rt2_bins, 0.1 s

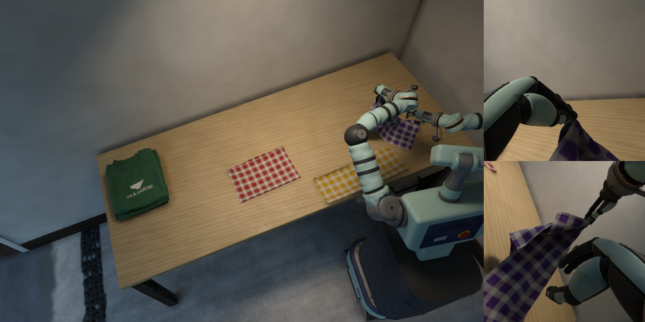R 521 -88 1027, 45 2 -89, 69 63 36, 32, tips 13 19 104, 18 63 105, 3 63 105. L 653 40 1111, 54 -20 -82, -66 -71 -26, 0, tips 10 -40 104, 18 -38 104, 3 -43 108. Base. Camera -332 757 2394, 51 -1 -86, -18 -98 -9

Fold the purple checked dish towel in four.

0 128 132 129 116 123 130 147 128 128 128 128 128 128 128 128 128 128 128 128 128 128 128 255 128 128 128 128 128 128 128 128 128 128 128 128
